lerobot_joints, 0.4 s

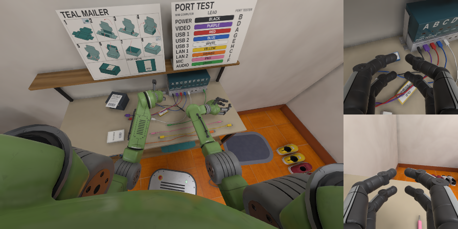R joints -20 -21 84 19 73 94 -22, 576 -277 134, 47 -85 -23, -87 -49 1, 13, tips 18 -14 146, 18 14 146, -18 15 146, -18 -15 146. L joints -7 -32 65 86 152 84 -109, 585 157 161, 74 -2 -67, -2 -100 1, 13, tips 18 15 146, 18 -14 147, -18 -14 147, -18 14 147. Torso joints 695. Base. Camera 101 9 726, 52 7 -85, 13 -99 0
{"right_j1.pos": -19.6, "right_j2.pos": -21.5, "right_j3.pos": 83.6, "right_j4.pos": 18.7, "right_j5.pos": 73.4, "right_j6.pos": 94.4, "right_j7.pos": -22.1, "right_grip.pos": 10, "right_thumb_x.pos": 18.4, "right_thumb_y.pos": -14.4, "right_thumb_z.pos": 146.2, "right_index_x.pos": 18.4, "right_index_y.pos": 14.2, "right_index_z.pos": 146.2, "right_middle_x.pos": -18.4, "right_middle_y.pos": 14.7, "right_middle_z.pos": 146.2, "right_ring_x.pos": -18.4, "right_ring_y.pos": -15.0, "right_ring_z.pos": 146.4, "left_j1.pos": -6.5, "left_j2.pos": -31.7, "left_j3.pos": 64.6, "left_j4.pos": 85.7, "left_j5.pos": 151.8, "left_j6.pos": 83.8, "left_j7.pos": -108.9, "left_grip.pos": 10, "left_thumb_x.pos": 18.4, "left_thumb_y.pos": 14.7, "left_thumb_z.pos": 146.5, "left_index_x.pos": 18.4, "left_index_y.pos": -14.5, "left_index_z.pos": 146.6, "left_middle_x.pos": -18.4, "left_middle_y.pos": -14.4, "left_middle_z.pos": 146.6, "left_ring_x.pos": -18.4, "left_ring_y.pos": 14.5, "left_ring_z.pos": 146.6, "t1.pos": 694.7, "forward.pos": 0.0, "left.pos": 0.0, "turn_left.pos": 0.0}

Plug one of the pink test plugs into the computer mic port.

{"right_j1.pos": -23.3, "right_j2.pos": -21.9, "right_j3.pos": 85.3, "right_j4.pos": 17.4, "right_j5.pos": 74.0, "right_j6.pos": 111.0, "right_j7.pos": -25.6, "right_grip.pos": 10, "right_thumb_x.pos": 18.4, "right_thumb_y.pos": -14.4, "right_thumb_z.pos": 146.2, "right_index_x.pos": 18.4, "right_index_y.pos": 14.2, "right_index_z.pos": 146.1, "right_middle_x.pos": -18.4, "right_middle_y.pos": 14.7, "right_middle_z.pos": 146.1, "right_ring_x.pos": -18.4, "right_ring_y.pos": -15.6, "right_ring_z.pos": 146.4, "left_j1.pos": -6.5, "left_j2.pos": -31.7, "left_j3.pos": 64.5, "left_j4.pos": 85.7, "left_j5.pos": 151.8, "left_j6.pos": 83.7, "left_j7.pos": -108.8, "left_grip.pos": 10, "left_thumb_x.pos": 18.4, "left_thumb_y.pos": 14.8, "left_thumb_z.pos": 147.0, "left_index_x.pos": 18.4, "left_index_y.pos": -14.8, "left_index_z.pos": 146.7, "left_middle_x.pos": -18.4, "left_middle_y.pos": -14.7, "left_middle_z.pos": 146.7, "left_ring_x.pos": -18.4, "left_ring_y.pos": 14.8, "left_ring_z.pos": 146.7, "t1.pos": 695.0, "forward.pos": 0.2, "left.pos": 0.0, "turn_left.pos": 0.0}
